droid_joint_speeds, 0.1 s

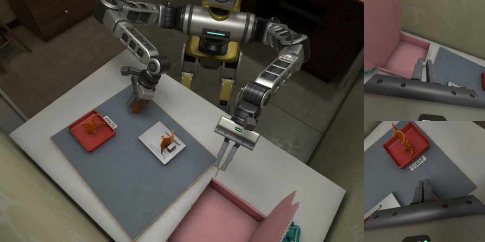R joints 126 39 -120 104 -95 97 -61, 482 -277 83, 26 -51 -82, -89 -46 0, 2. L joints 120 11 -117 47 -69 42 -164, 724 70 226, 77 -28 -57, -34 -94 0, 11. Torso joints 260. Base. Camera 1003 -12 868, -52 -6 -85, -18 98 4

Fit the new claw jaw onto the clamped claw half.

[0.12, -0.04, 0.11, -0.13, 0.12, 0.14, -0.15, 1.00, 0.00, 0.00, 0.00, 0.00, 0.00, 0.00, 0.00, 1.00, 0.000, 0.000, 0.000, 0.00]
